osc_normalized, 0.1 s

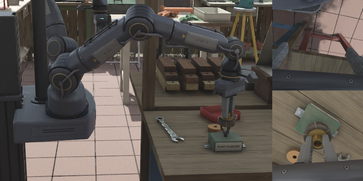R 583 -406 124, 0 0 -100, -85 -52 0, 18. L 227 191 265, 0 0 -100, 0 100 0, 110. Base. Camera -8 -1729 629, 19 94 -29, 98 -20 2

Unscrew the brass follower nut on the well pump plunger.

[0.000, 0.000, 0.000, 0.000, 0.000, 0.000, 0.43, 0.000, 0.000, 0.000, 0.000, 0.000, 0.000, -1.00, 0.000, 0.000, 0.000]
